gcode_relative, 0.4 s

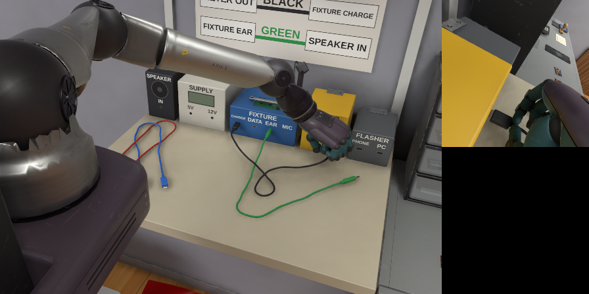R 582 -326 27, 20 -9 -98, -12 -99 7, 0, tips 17 37 106, 19 53 108, 7 44 66, -10 42 59, -22 41 53. Base. Camera -256 -306 579, 80 23 -55, 28 -96 1

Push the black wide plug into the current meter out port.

G91 G1 X1.8 Y0.0 Z-0.1
M100 (thumb) 0.0 2.6 -1.0
M100 (index) 0.5 -2.7 -1.8
